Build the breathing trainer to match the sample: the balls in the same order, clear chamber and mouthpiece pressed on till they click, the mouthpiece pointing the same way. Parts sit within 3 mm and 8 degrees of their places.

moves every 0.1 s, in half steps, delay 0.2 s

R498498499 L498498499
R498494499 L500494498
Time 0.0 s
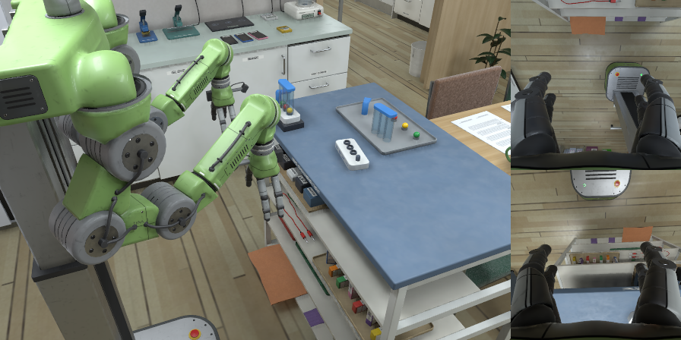C536 R497677471500600500468500595126t518426647i518574647m482574647r482426647e446642420 L466677566500600500532500405126t518574647i518426647m482426647r482574647e416642515

R500480498e500482500 L500480498e500482500
R500464498e500466500 L500462498e500466500
R500450498e500456500 L498448499e500456502
R498450499e500456500 L498450499e500456502
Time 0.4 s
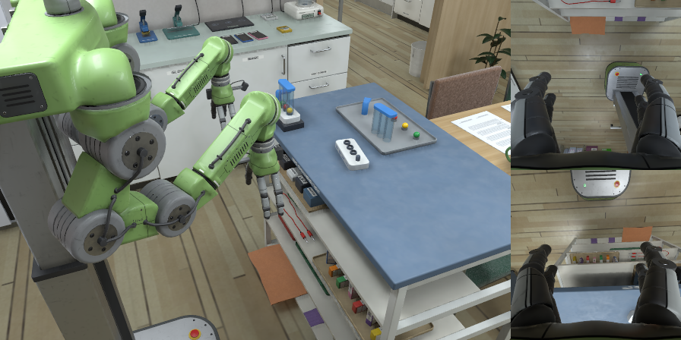C536 R497673471500600500468500595126t518426647i518574647m482574647r482426647e446638420 L466673566500600500532500405126t518574647i518426647m482426647r482574647e416638515

R498450499e500456500 L498452499e500456500
R498454499e500456500 L500452498e500454500
R498462499e500458500 L500460498e500456498
R500476498e500474500 L500476498e498470499
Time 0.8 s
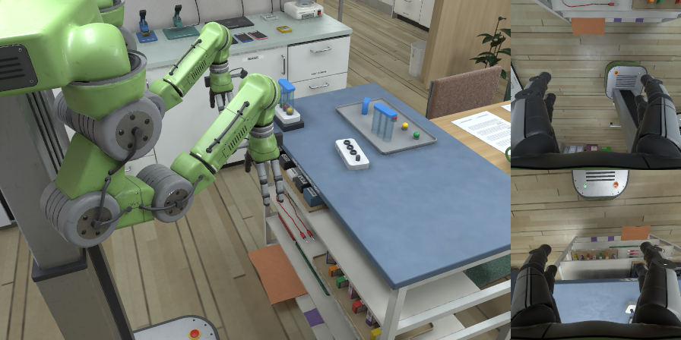C536 R497662471500600500468500595126t518426647i518574647m482574647r482426647e446628420 L466662566500600500532500405126t518574647i518426647m482426647r482574647e416628515

hold
hold
L498498499
hold
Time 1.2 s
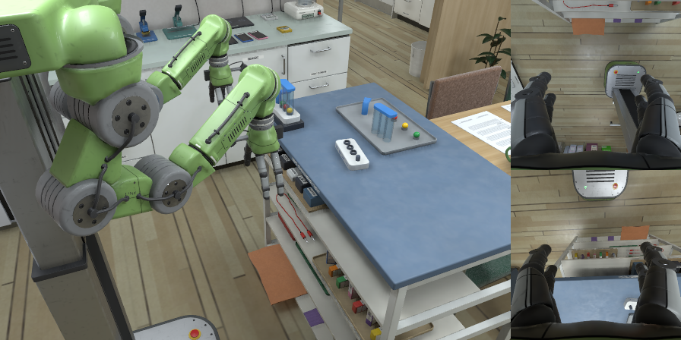C536 R497660471500600500468500595126t518426647i518574647m482574647r482426647e446625420 L466660566500600500532500405126t518574647i518426647m482426647r482574647e416624515

hold
B500500502
B502499506
B504497513
B507496520
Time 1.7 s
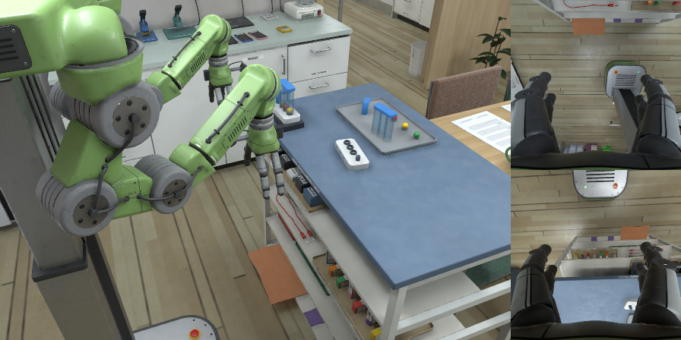C536 R497660472500600500467500594126t518426647i518574647m482574647r482426647e447625420 L465660567500600500533500406126t518574647i518426647m482426647r482574647e416624515

B509494527
B511493533
B512492540
B515491546
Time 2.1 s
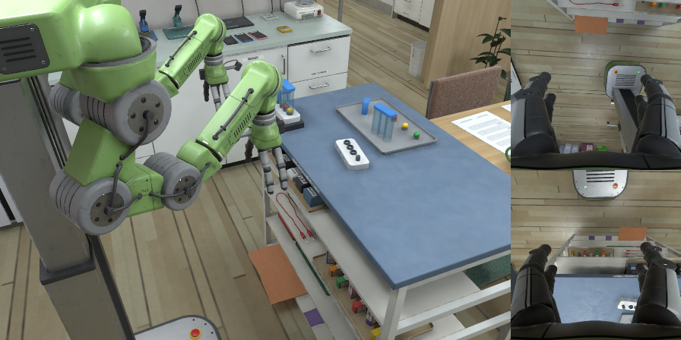C536 R499660477500600500460500592126t518426647i518574647m482574647r482426647e453625422 L461660570500600500539500408126t518574647i518426647m482426647r482574647e415624514

B517490552
B519489558
B520488563
B522487567
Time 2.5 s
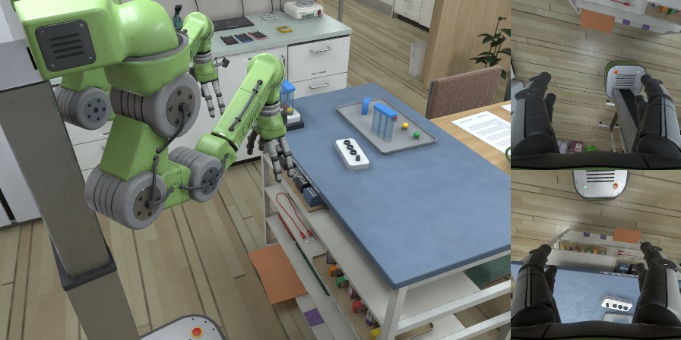C536 R502660490500600500447500585126t518426647i518574647m482574647r482426647e465625429 L450660576500600500553500415126t518574647i518426647m482426647r482574647e413624514

B523487571
B524486575
B525485579
B527485581
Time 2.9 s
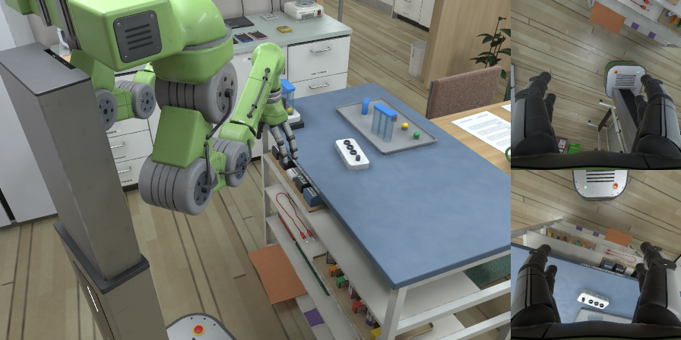C536 R503660511500600500428500570126t518426647i518574647m482574647r482426647e479625441 L432660582500600500571500430126t518574647i518426647m482426647r482574647e411624513

B528485584
B528484585
B528484586
B528484587
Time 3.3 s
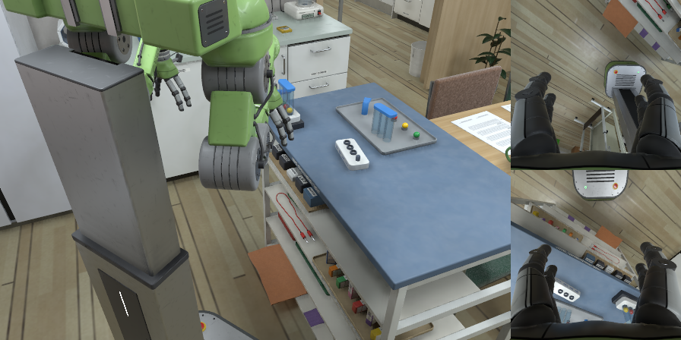C536 R498660532500600500413500550126t518426647i518574647m482574647r482426647e492625458 L412660583500600500586500450126t518574647i518426647m482426647r482574647e408624512

B528484587
B528484585
B528485584
B527485582
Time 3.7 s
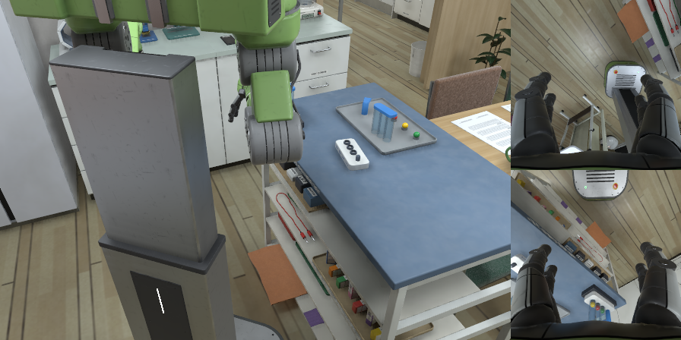C536 R489660549500600500404500529126t518426647i518574647m482574647r482426647e501625479 L394660580500600500596500470126t518574647i518426647m482426647r482574647e406624509

B526485580
B525486577
B524486574
R499498496 B522487570
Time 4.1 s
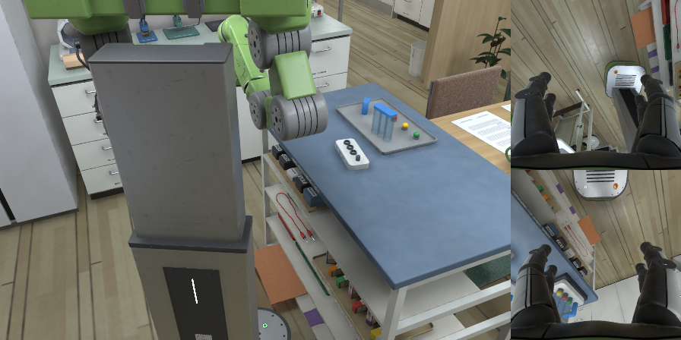C536 R474660567500600500400500503126t518426647i518574647m482574647r482426647e504625499 L374660572500600500600500497126t518574647i518426647m482426647r482574647e405624507

B521488566
B520489561
B518489555
B516490549
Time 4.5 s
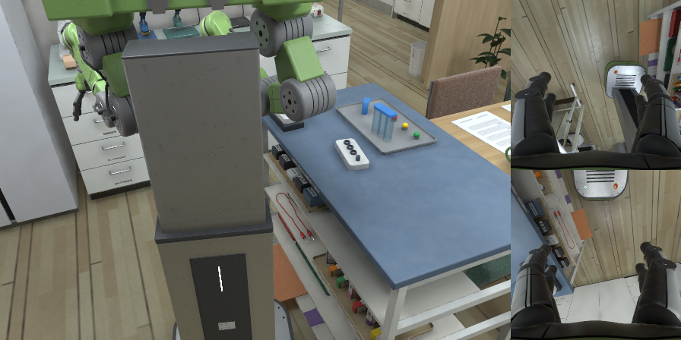C536 R461660577500600500401500484126t518426647i518574647m482574647r482426647e503625516 L361660562500600500599500516126t518574647i518426647m482426647r482574647e404624504

B514491543
B512492538
B509494531
B507495524
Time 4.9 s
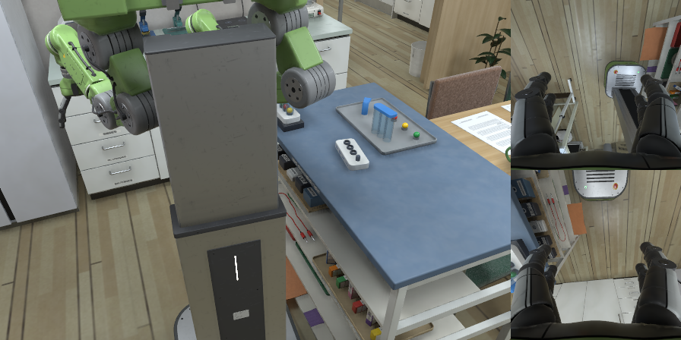C536 R452660582500600500404500472126t518426647i518574647m482574647r482426647e501625528 L355660555500600500596500528126t518574647i518426647m482426647r482574647e404624503

B505497517
B504498510
hold
hold
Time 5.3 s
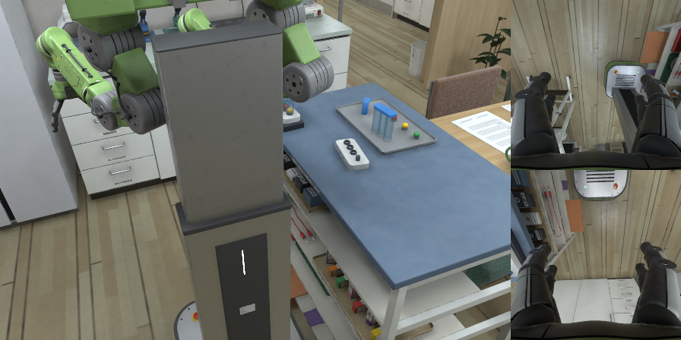C536 R448660583500600500405500468126t518426647i518574647m482574647r482426647e499625532 L352660552500600500595500532126t518574647i518426647m482426647r482574647e404624502

hold
hold
R511498518t500504500i500496500m500496500r500504500
R523496542t500509500i500491500m500491500r500509500
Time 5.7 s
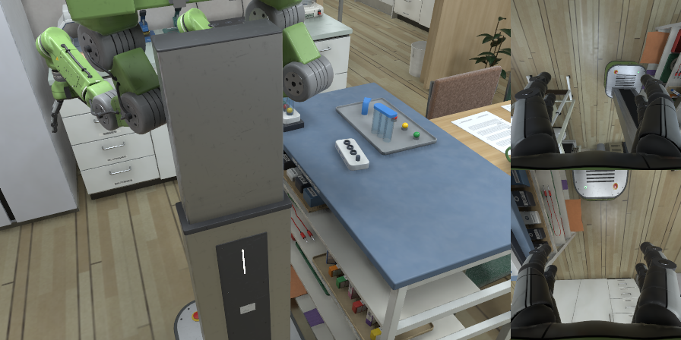C536 R448660583500600500405500468126t518426647i518574647m482574647r482426647e499625533 L352660552500600500595500532126t518574647i518426647m482426647r482574647e404624502

R540492571502500501500t500512500i500489500m500489500r500511500
R557490589504500501500t500510500i500489500m500489500r500511500
R576490599504500501500t500507500i500489500m500489500r500511500
R591492595504500501500t500505500i500489500m500489500r500511500
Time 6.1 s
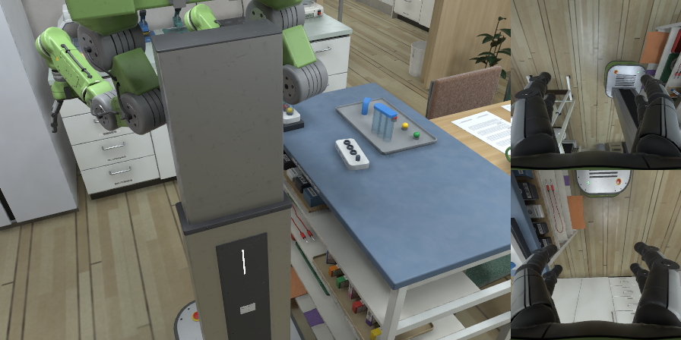C536 R457658600499600501405500468104t518440647i518560647m482560647r482440647e498624538 L352660552500600500595500532126t518574647i518426647m482426647r482574647e404624502

R605492586t500505500i500489500m500489500r500511500e514504540
R613494575504500501500t500506500i500489500m500489500r500511500e519504537
R620494563t500507500i500489500m500489500r500511500
R626496552504500499500t500508500i500489500m500489500r500511500
